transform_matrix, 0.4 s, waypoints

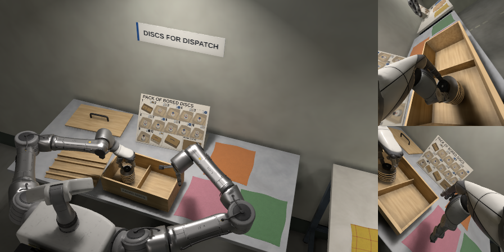R 575 -211 233, 0 0 -100, 95 30 0, 104, tips 9 -10 133, 25 112 135, 6 113 135, -11 113 131. L 613 92 105, -1 2 -100, -30 95 3, 22, tips 14 -21 134, 16 -70 136, 7 -49 67, -11 -47 60. Base. Camera -433 -581 1539, 70 23 -68, 33 -95 2
right matrix: -0.298 0.954 0.001 0.575 0.954 0.298 -0.001 -0.211 -0.001 0.000 -1.000 0.233; gripper: 0.104; thumb: 0.009 -0.010 0.133; index: 0.025 0.112 0.135; middle: 0.006 0.113 0.135; ring: -0.011 0.113 0.131
left matrix: -0.954 -0.299 -0.006 0.613 -0.300 0.954 0.025 0.092 -0.002 0.025 -1.000 0.105; gripper: 0.022; thumb: 0.014 -0.021 0.134; index: 0.016 -0.070 0.136; middle: 0.007 -0.049 0.067; ring: -0.011 -0.047 0.060
base: 0.000 0.000 0.000

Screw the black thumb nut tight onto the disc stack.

right matrix: -0.299 0.954 0.000 0.575 0.954 0.299 -0.002 -0.210 -0.002 0.000 -1.000 0.233
left matrix: -0.989 0.149 -0.008 0.612 0.149 0.988 0.034 0.092 0.014 0.033 -0.999 0.106; gripper: 0.007; thumb: 0.014 -0.028 0.133; index: 0.018 -0.060 0.133; middle: 0.007 -0.049 0.068
